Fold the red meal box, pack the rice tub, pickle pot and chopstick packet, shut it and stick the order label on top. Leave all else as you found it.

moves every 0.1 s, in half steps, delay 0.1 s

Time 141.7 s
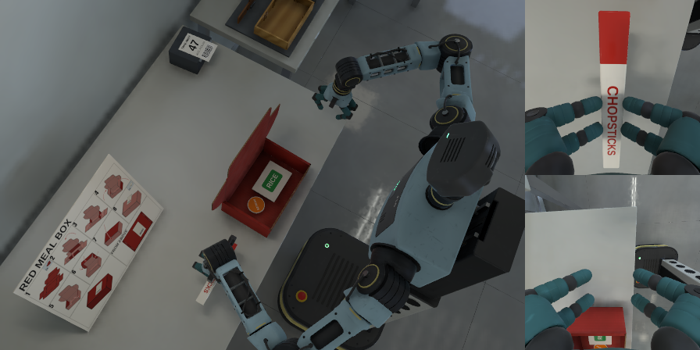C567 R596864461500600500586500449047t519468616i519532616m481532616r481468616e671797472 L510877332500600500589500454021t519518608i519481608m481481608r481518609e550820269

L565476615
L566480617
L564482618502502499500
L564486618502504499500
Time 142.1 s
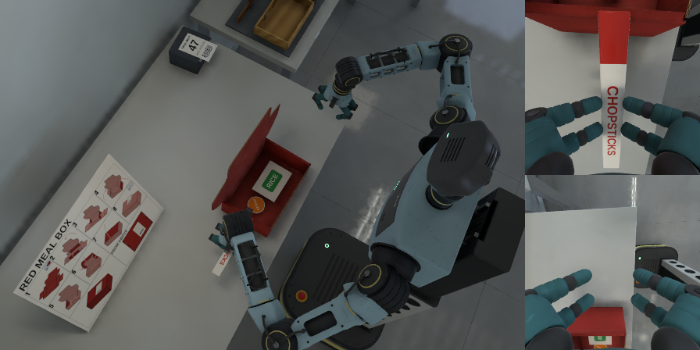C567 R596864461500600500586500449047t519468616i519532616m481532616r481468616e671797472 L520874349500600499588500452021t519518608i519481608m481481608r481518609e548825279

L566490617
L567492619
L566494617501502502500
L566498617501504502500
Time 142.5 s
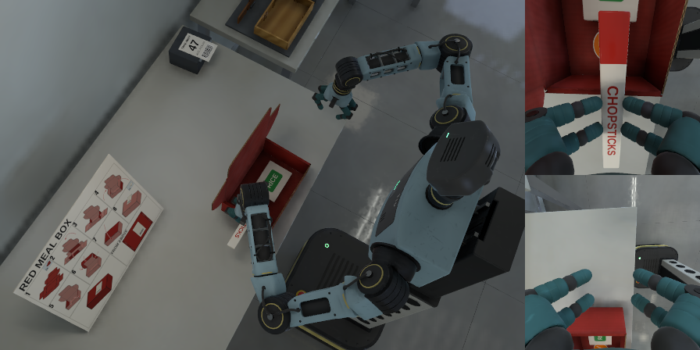C567 R596864461500600500586500449047t519468616i519532616m481532616r481468616e671797472 L532872371500600499587499451021t519518608i519481608m481481608r481518609e548831300

L566502617e510502610
L566506617
L562508610502502499500
L545506578
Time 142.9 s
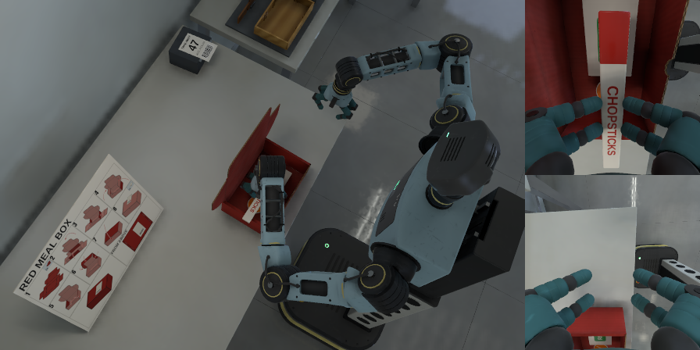C567 R596864461500600500586500449047t519468616i519532616m481532616r481468616e671797472 L541872389500600499586500450021t519518608i519481608m481481608r481518609e549831314

L524502542503502501500
hold
hold
hold
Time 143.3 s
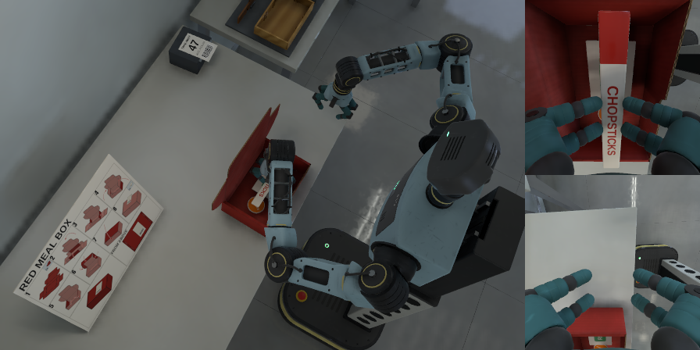C567 R596864461500600500586500449047t519468616i519532616m481532616r481468616e671797472 L547873399500600499586500449021t519518608i519481608m481481608r481518609e552830323

hold
hold
hold
L500500496
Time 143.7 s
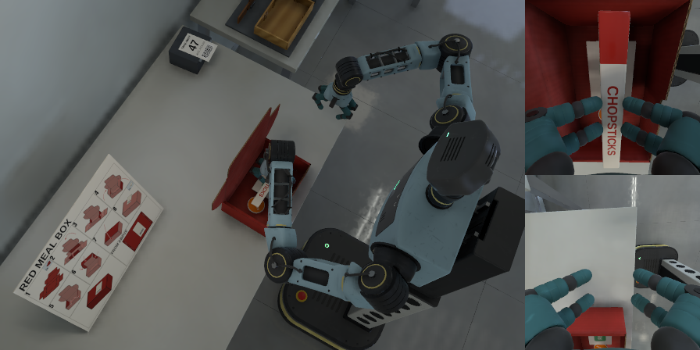C567 R596864461500600500586500449047t519468616i519532616m481532616r481468616e671797472 L547873399500600500586500449021t519518608i519481608m481481608r481518609e552830323

hold
L500500496
hold
hold
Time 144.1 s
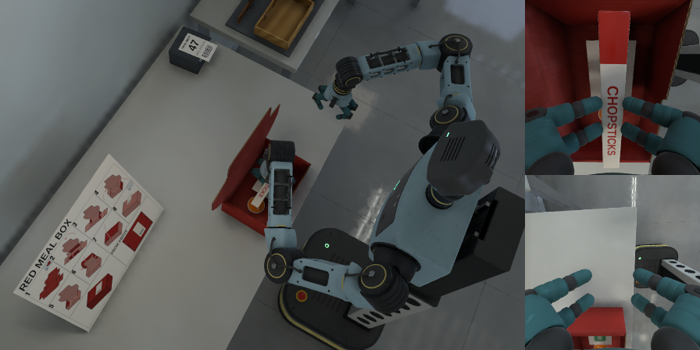C567 R596864461500600500586500449047t519468616i519532616m481532616r481468616e671797472 L547873399500600500586500449021t519518608i519481608m481481608r481518609e552831323

L503522496
L503544496
L503564496
L503568496500498500500
L503562496
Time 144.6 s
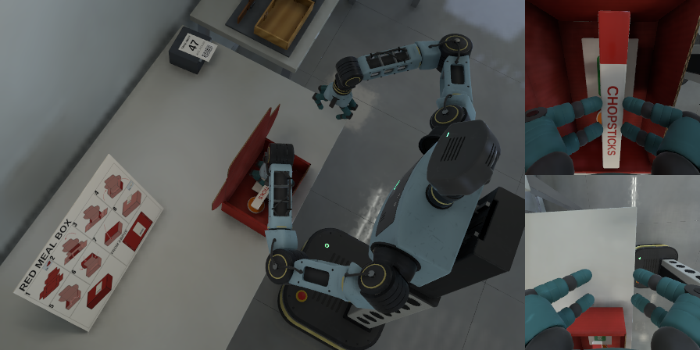C567 R596864461500600500586500449047t519468616i519532616m481532616r481468616e671797472 L547881399500600500586500449021t519518608i519481608m481481608r481518609e554833322

L501552497
L501538497
L501528497
hold
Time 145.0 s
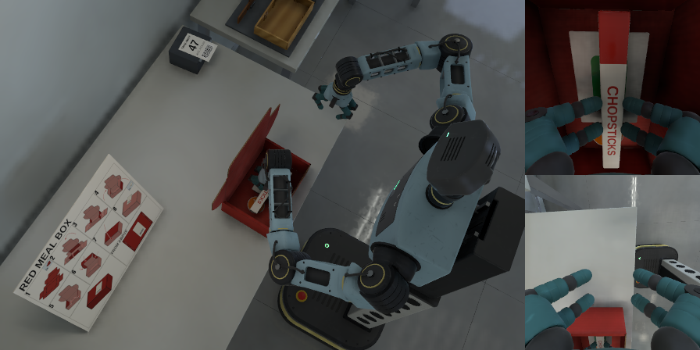C567 R596864461500600500586500449047t519468616i519532616m481532616r481468616e671797472 L547889398500600499586500449021t519518608i519481608m481481608r481518609e555834322

L501506497
hold
hold
hold
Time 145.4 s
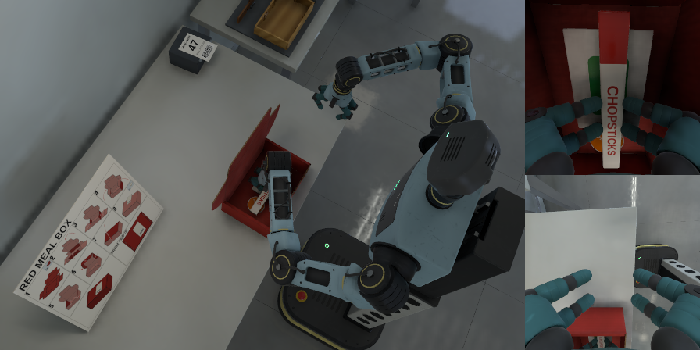C567 R596864461500600500586500449047t519468616i519532616m481532616r481468616e671797472 L547891398500600500586500449021t519518608i519481608m481481608r481518609e556835322

R470474486496500502500t500501499i500497499m500497499r500502499 Lt500499499i500503498m500503498r500497498
R440450475494500505500t500504498i500494498m500494498r500506498 Lt500500499i500499500m500499500r500499500
R415432468490500507500t500501500i500498500m500498500r500502500e429520506 Lt500502500i500498500m500498500r500502500
R406430463489500508500t500504499i500495498m500495498r500505498 L499494498t500501500i500499500m500499500r500501500
R402430463489500508500t500500499i500501500m500500499r500499500 L501476497t500503500i500498500m500498500r500503500
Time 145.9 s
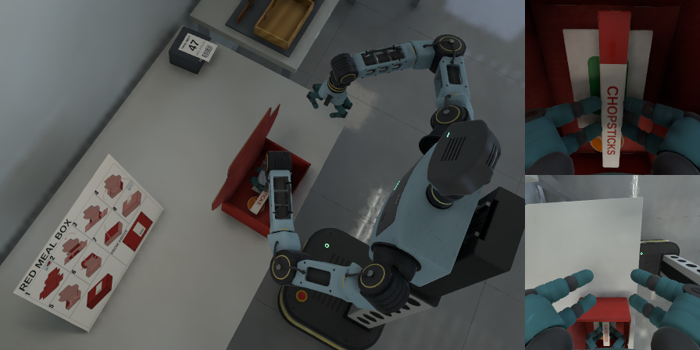C567 R588858458498600497586500449041t519471614i519528615m481528614r481471615e665800473 L547891398500600500586500449023t519519608i519480609m481479609r481519609e556835322

R401432462489500508500t500503498i500497498m500497498r500503498 L501454497t500505501i500495501m500496501r500506501
R400434460487500509500t500502497i500499497m500499497r500501497 L500430496500502500500t500505501m500495501r500506501
R397436459487500509500t500502497m500499497 L498414492500508500500
R397440459485500510500i500499497r500501497 L492408480501526502500t500502501e468472485
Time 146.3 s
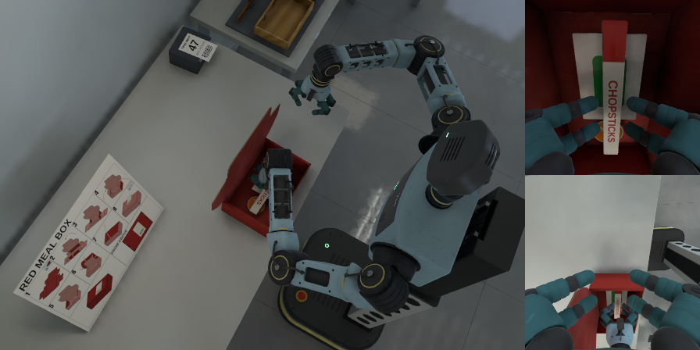C567 R571847453494599490586500449037t519473613i519527613m481526613r481473613e650802473 L547885398500600500586500449031t519524609i519476609m481476609r481523610e555834322

R397446459485500510500t500502498i500499498m500498498r500501498 L481410465503546505500m500499500
R405466462487500509500t500503498i500498498r500502498 L472418451504564507500
R419488466489500510500i500497498m500497498r500502498 L467424445505576509500
R448500478t500502499i500497499r500503498 L464430444503582510500
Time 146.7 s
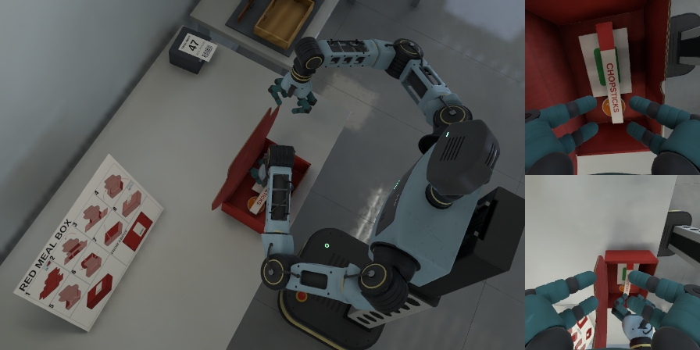C567 R554838446489598481586500449034t519475610i519525610m481525610r481474611e634803469 L544870394497600502573503432035t519526610i519475610m481475610r481526610e549829318

R474502489t500502499i500498499m500498499 L465436446503586510500
R493500495499502503500t500501500m500499500r500500499 L464438449503588510500
R501500497r500501500 L464442453503588510500t500499500i500501500m500501500r500499500
L462444457505586509500i500501500m500501500
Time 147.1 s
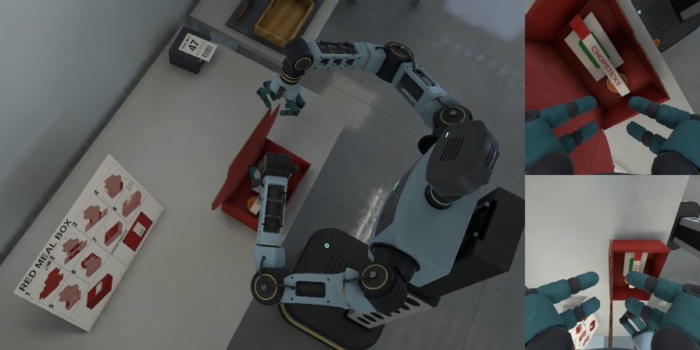C567 R547838444486597478586501449029t519478609i519523609m481523609r481477609e629804467 L538859386494600507533509406035t519526610i519475610m481475610r481526610e542823308

L461448460505586509500i500501500m500501500
L463452463505586509500i500499500m500499500
L462454466504586512500i500501500m500501500
L464456469504586512500i500499500m500500499
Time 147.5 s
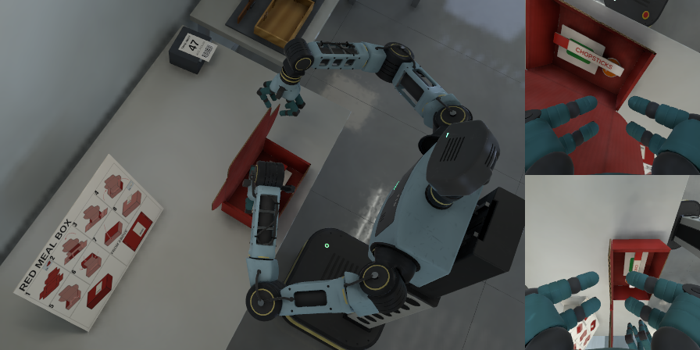C567 R547839444486597478586501449029t519478609i519523609m481523609r481477609e629804467 L531850379493599513484512402033t519525610i519475610m481475610r481525610e538817298

L464458474504586512500m500500499
L464462478506586511500m500499500
L461466482506586511500i500501500m500501500
L462470484506586511500t500499499i500504499m500504499r500497499
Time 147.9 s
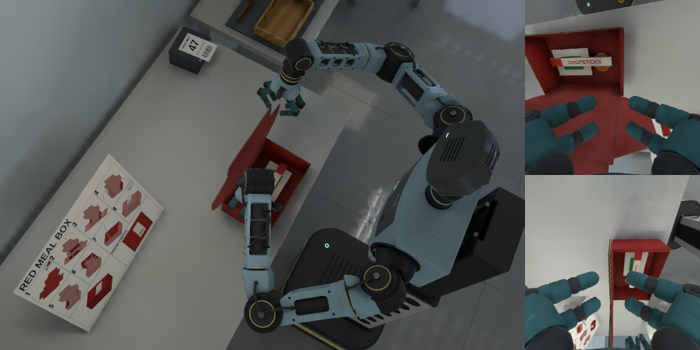C567 R547839444486597478586501449029t519478609i519523609m481523609r481477609e629804467 L525843375495598519439512422034t519525610i519475610m481475609r481525610e536811292

L461472486506586511500t500501500i500501500m500501500r500501500
L463474490506586511500t500499499i500503499m500503499r500498499
L463476494506586511500i500499500m500499501r500501500
L463478499504586512500
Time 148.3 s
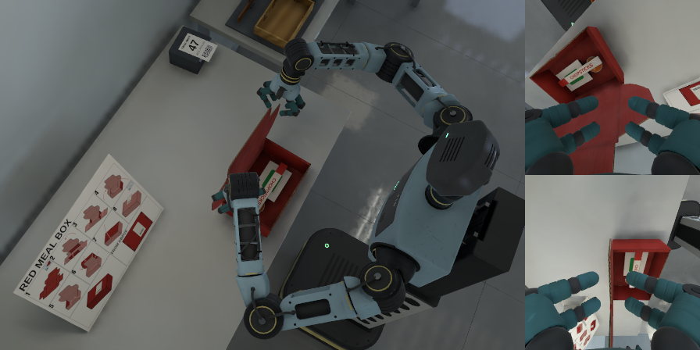C567 R547839444486597478586501449029t519478609i519523609m481523609r481477609e629804467 L518839373501597523408510461032t519525610i519477609m481477609r481524610e535807289

L464482501504586512500
L464486505506588511500m500499500
L463492508506586511500i500501500m500501500r500500499
L468508512506578511500t500498499i500504498m500504498r500497498
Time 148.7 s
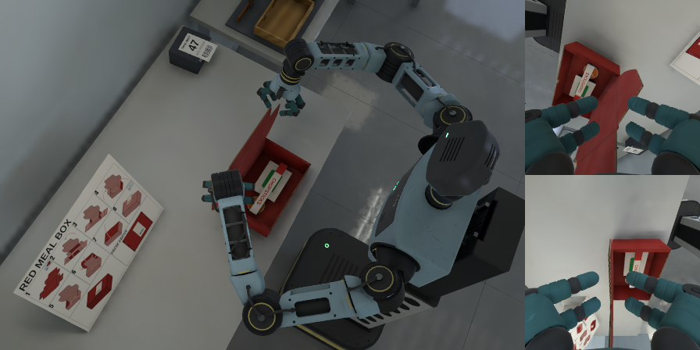C567 R547839444486597478586501449029t519478609i519523609m481523609r481477609e629804467 L512836373507597524401505510031t519524609i519476609m481476610r481524609e534805291

L473522512505566509500t500500501i500501500m500501500r500500499
L482520509504544507500t500498499i500503499m500503498r500497499
Lt500500501i500499501m500499501r500499501
hold
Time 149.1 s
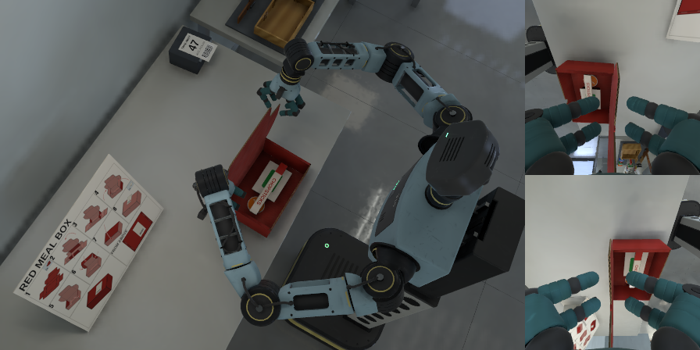C567 R547839444486597478586501449029t519478609i519523609m481523609r481477609e629804467 L507838376513597523412500548029t519523609i519478609m481478609r481523608e533804296

Lr500500501
Lm500499500
hold
R502508499t500501499i500498499m500498499r500502499 L502508499t500499500i500501500m500501500r500499500
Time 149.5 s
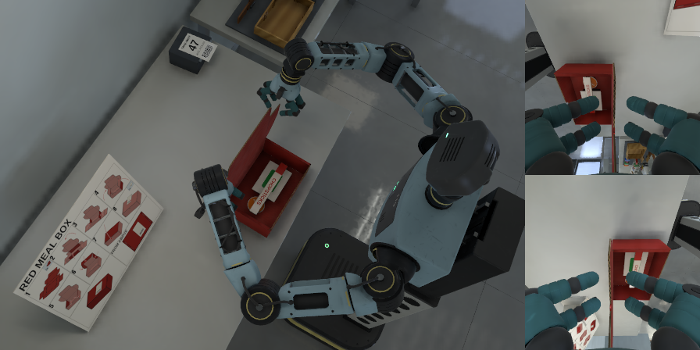C567 R547839444486597478586501449029t519478609i519523609m481523609r481477609e629804467 L507838376512597523414499551029t519523610i519477609m481478609r481522609e533804297

R502524499t500503499i500496498m500495498r500505498 L504524498m500501500
R503536501t500501499i500498499m500498499r500502499 L504538498t500498499i500502499m500502499r500498499
R503544501t500504498i500494497m500494497r500506497 L504544498t500496498i500506497m500506497r500494497
R502544499500498500500t500500501i500499500m500499500r500501500 L504544500t500498499i500503499m500503499r500497499
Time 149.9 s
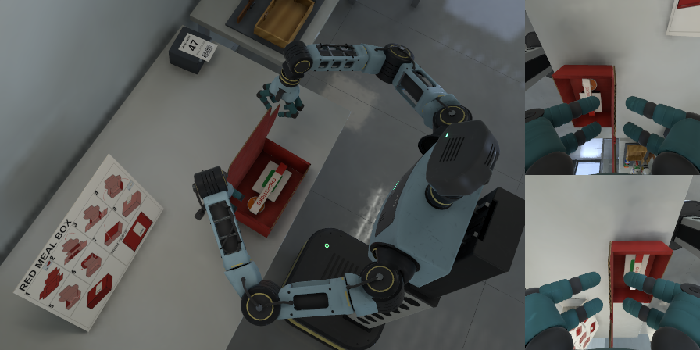C567 R547844444486597478586501449024t519480608i519520607m481519608r481481607e630806467 L507843376512597523414499551025t519521609i519479608m481480608r481520608e534806296

R502542499t500504499i500494498m500494498r500506498 L504542498t500495497i500508496m500508496r500492496
R504534498500502500500t500503502i500497502m500498502r500502502 L504534498500496500500t500498501i500501502m500501502r500499502
R505520497501510502500t500500501i500502502m500501502r500499502 L505522497500492500500t500497499i500504499m500504499r500496499e502502495
R507508496500518500500t500502500i500498500m500497500r500502500 L505508497500482500500t500498502i500502503m500502503r500498503
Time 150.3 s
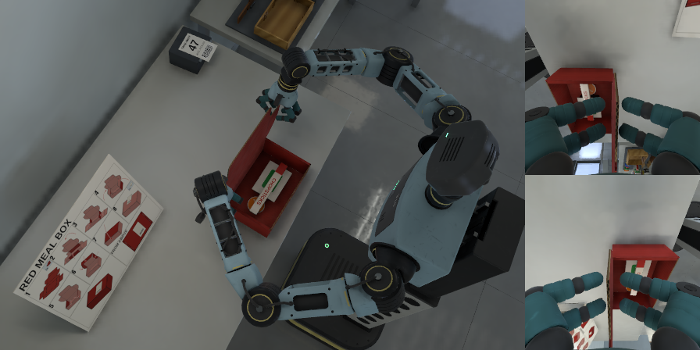C567 R547850444486597479585501448017t519483609i519516608m481516608r481484608e631808466 L507850376512597523413499549017t519517608i519484608m481484608r481516608e535808295

R507502496498528496500t500504500i500497501m500497501r500503501 L507500496499472498500t500496501i500503501m500503501r500497501
R508498494497542495500i500496501m500496501r500504501 L510498497497458495500i500503502m500504502r500497502
R509498491496556493500t500504500i500497501m500496501r500504501 L514498497496446493500t500496501i500504501m500504501r500496501
R512498485497570495500t500504501i500496501m500496501r500504501 L521498498495432496500t500495500i500505500m500505500r500495500
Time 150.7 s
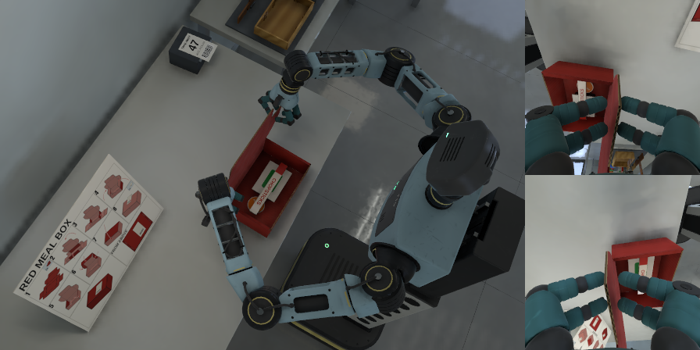C567 R548850443484597480575499434011t519486609i519514608m481513609r481487609e632808466 L508850375510597524406501534011t519514609i519487609m481487609r481513609e535808294

R517498476500580496500t500501500i500496500m500495500r500505500 L528498497496418497500t500501500i500505500m500501500r500495500
R518498470501590497500t500499500i500495500m500501500r500505500 L534498500497408499500i500505500r500495500
R514498466502598499500i500495500r500505500e501506497 L537498506498402501500i500505500r500495500
R510498463502602499500i500495500r500505500 L537498510498400501500t500495498i500503498m500504498r500498498
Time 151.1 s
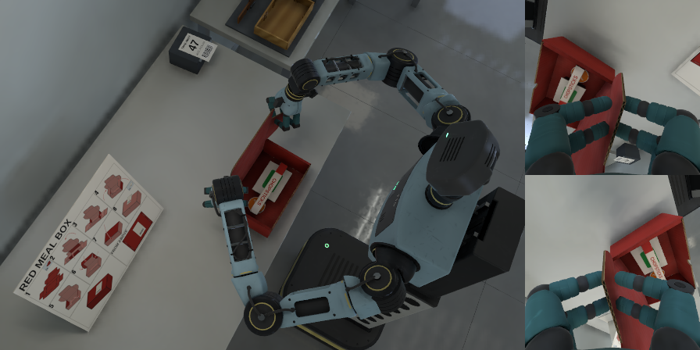C567 R550850439478597491531498405008t519485610i519509609m481512610r481492609e635810467 L512850375498597524402502481007t519516610i519493609m481488610r481507609e536810290

R505498461501602497500i500495500 L536498517497398499500t500490494i500507494m500510493r500493494
R500498462493600499500t500505497i500496497m500493496r500504497 L534498521503400494500t500487491i500510489m500515488r500489489
R495498460483596502500t500509494i500492492m500487491r500508492 L531498524511404487500i500510490m500515488r500488489
R489498463475590509500t500512492i500489489m500484488r500512488 L528498528520410483500t500492495i500509493m500513490
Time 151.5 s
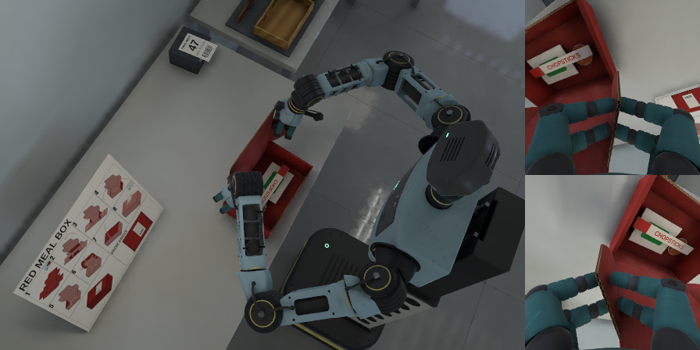C567 R550850434476597501474495404000t519487608i519503607m481510608r481495608e632812465 L517850378488597520428505431000t519510607i519497605m481492608r481505607e537813293

R486498464473584512500t500509494i500491492m500487490 L524498528525416483500t500493496m500512490
R484498470474574516500t500506496i500492493 L520498530527426486500
R483498473480564517500m500489491r500512490 L515498528524436490500i500509492m500511490r500488490
R487498480487542514500t500503498i500496496m500495496r500507495 L509498522518458495500t500497498i500505496m500506495r500493495
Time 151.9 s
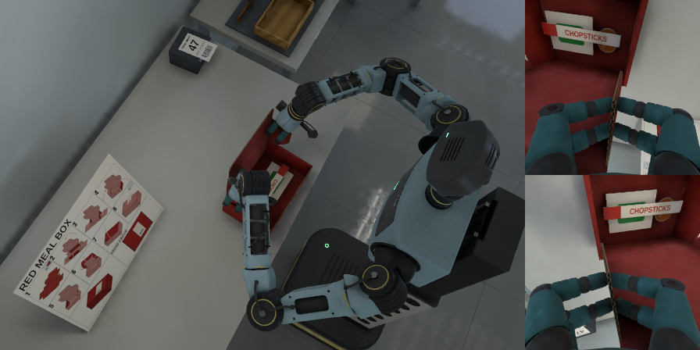C567 R548850430469595500436479426000t519489607i519503606m481508608r481494608e632817462 L520850382485595527467521408000t519510607i519496607m481494608r481507608e539818294

R495496487494516505500t500501500i500500499m500501500r500501500 L507498512508484498500t500500499i500500499m500499500r500499500
R503498494502488499500t500498500i500502499m500503499r500499500 L506498499496514502500t500502500i500499499m500497500r500501500
R513498502510466493500t500497500i500502499m500504499r500498499 L505500488488536507500t500504500i500497499m500496500r500502500
R518498509519448490500t500498500i500500499m500502499r500500499 L502500478481554512500t500501500i500500499m500498500r500500499
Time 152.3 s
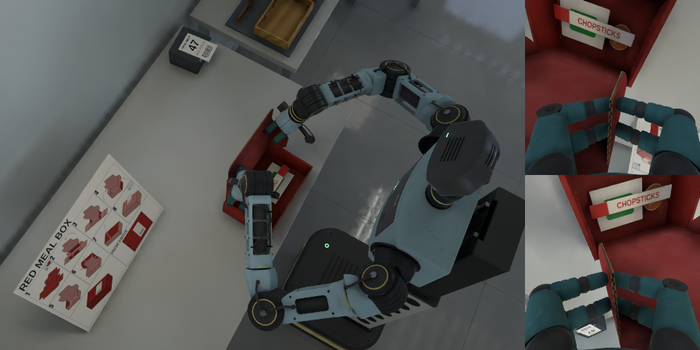C567 R547850429467594500434476429001t519488607i519506607m481509608r481492608e632818462 L520849383484595529471523407001t519511607i519494607m481492608r481510608e540818294

R520494517526434489500t500497500i500502500m500503500r500499500 L498496474480566517500t500503499i500498499m500497499r500501499
R520480521528430490500t500493500i500511501m500507500r500490500 L494480471479570520500t500508501i500490501m500491500r500508500
R517458520528434492500t500491501i500512502m500507501r500488500 L491458473479566520500t500510501i500489502r500510500
R517442525520448494500t500491501i500510502m500506501r500490500 L488442473485552515500t500509502i500490502r500509501
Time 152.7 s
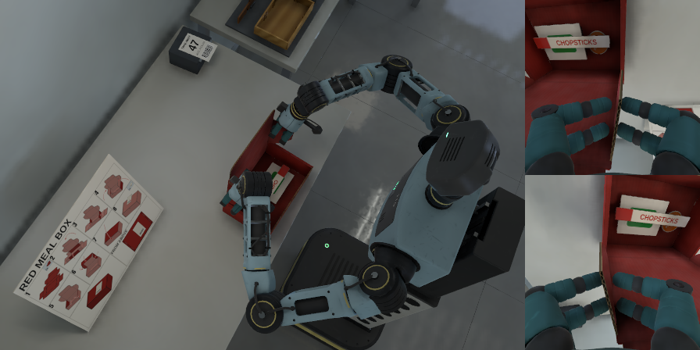C567 R551847432472596503466493406016t519480608i519513607m481515608r481484608e632813465 L519847378484596523435507425016t519519608i519487607m481485608r481516608e538814292

R519438533508468498500t500494501i500506502r500496501 L483438468494532505500t500506501i500494502m500496501r500504501
R519454540487488498500t500500501m500502501r500500501 L477454465505512488500t500500501i500497501r500500501
R516480544465504498500t500505501 L472480463517496468500t500495501
R514504544445516499500 L468502465527486452500t500495500
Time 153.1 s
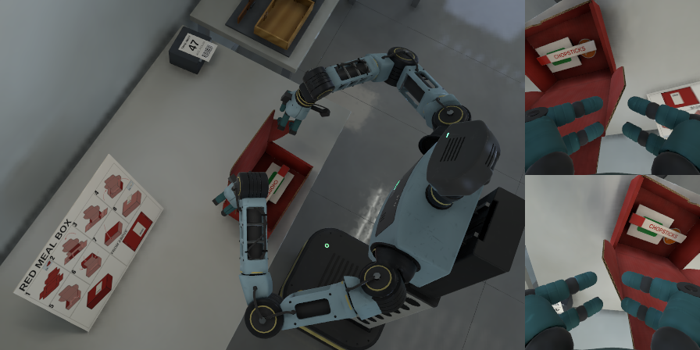C567 R553839437473596499479493403026t519476609i519518609m481518609r481480609e634809467 L516839374488596524425507434026t519524609i519482609m481481609r481520609e536810290

R511518546434522499500t500501500i500499500m500499500 L466518466533480442500t500499500i500501500m500502500r500498500
R510524545428524500500t500501498i500496498m500496498r500505498 L466526470535476438500t500498498i500505498m500505498r500495498
R505530540427522502500t500501500i500500501m500500501r500501500 L469530476537478438500t500499499i500501499m500502499r500498499
R499536532427520507500t500503499i500498499m500498499r500503499 L472536485544482441500t500496498i500503498m500503498r500497498
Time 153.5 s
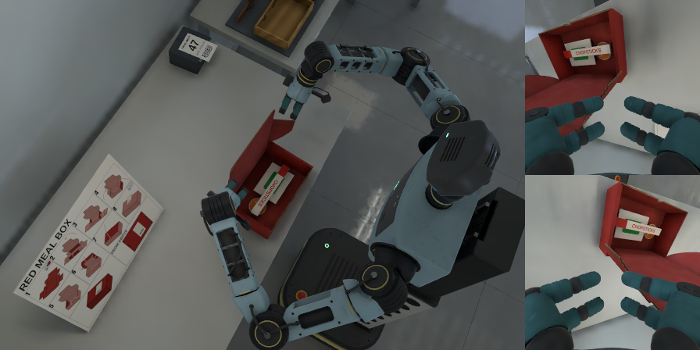C567 R555842443472590466468458415021t519480608i519517608m481517608r481483609e644811469 L511842369516590541441542431020t519520609i519483608m481484608r481517608e539812283

R491542521429514515500t500502501i500501501m500501501r500499501 L477542499550486444500t500500501i500500501m500500501r500500501
R480550506429508524500t500501499i500497499m500497499r500503499 L484550513555490451500t500499500i500503500m500503499r500497499
R470556495430504530500t500500501i500500501m500500501r500500501 L489556526561496457500t500500501i500500501m500500501r500500501
R472550490443502530500t500502499i500497499m500497499r500503499 L495550530553498468500t500497499i500503499m500503499r500497499
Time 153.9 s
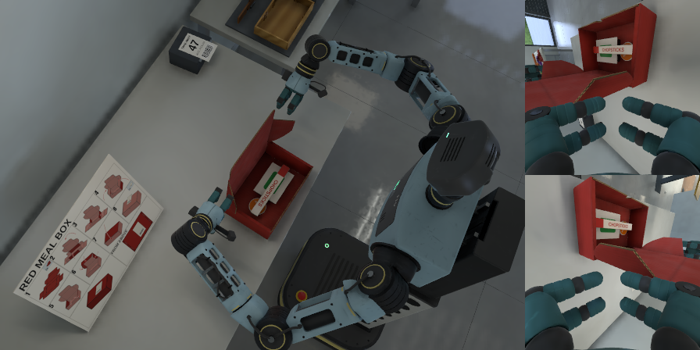C567 R553849446462566435469425442018t519482608i519516608m481516608r481484608e649817467 L508849370538566565465575444017t519518608i519485608m481485608r481515608e543819282

R482532491465502520500t500501501i500501501m500501501r500499501 L499534521535498480500t500499500i500498501m500498501r500502501
R493514495485502510500 Lt500499501
hold
hold
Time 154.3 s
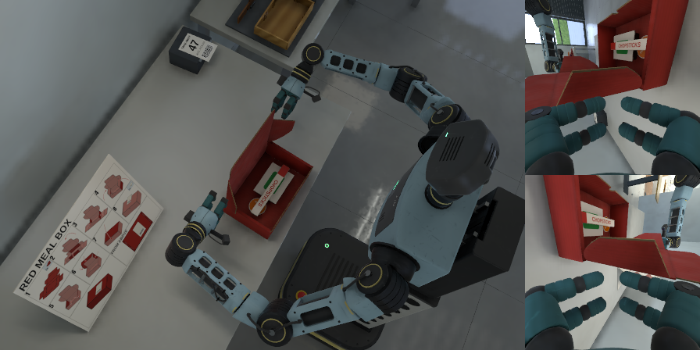C567 R549854445455547424477412459017t519483609i519516609m481516609r481484609e647825461 L507854374545547576475588460016t519517609i519484608m481485608r481516608e546825287

L502498499
R502500495 L503498501
R500500475500502500500e506500503 L513498516500504500500
R497500452500506500500 L526498532500506500500e497502515
